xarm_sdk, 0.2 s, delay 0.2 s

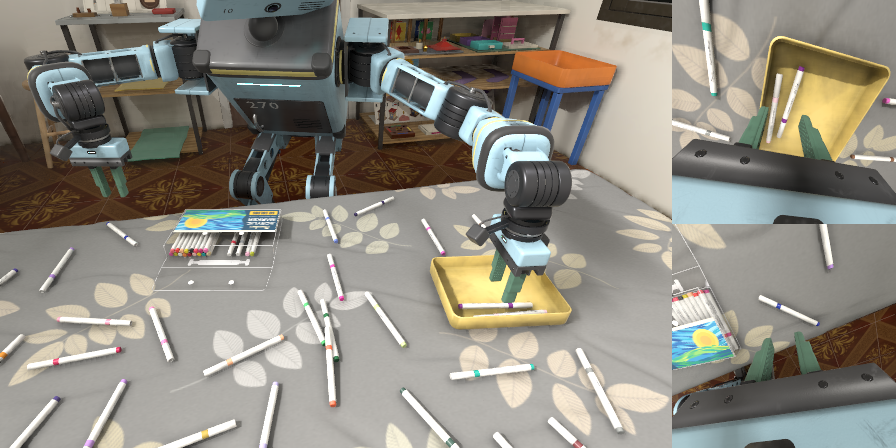R 546 -297 556, -1 0 -100, 12 -99 0, 30. L 695 544 509, -1 0 -100, -98 -20 0, 44. Base. Camera 1237 318 993, -81 -12 -57, -14 99 0
right.set_servo_cartesian([545.6, -297.3, 556.4, -179.8, 0.3, 6.8])
right.set_gripper_position(232)
left.set_servo_cartesian([695.5, 543.8, 508.8, 179.7, 0.2, -78.2])
left.set_gripper_position(337)
base.move(0.0, 0.0, 0.0)

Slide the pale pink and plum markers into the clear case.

right.set_servo_cartesian([545.6, -297.3, 556.3, -179.8, 0.3, 6.8])
left.set_servo_cartesian([695.0, 548.2, 462.8, 179.2, 0.3, -78.7])
base.move(0.0, 0.1, 0.0)
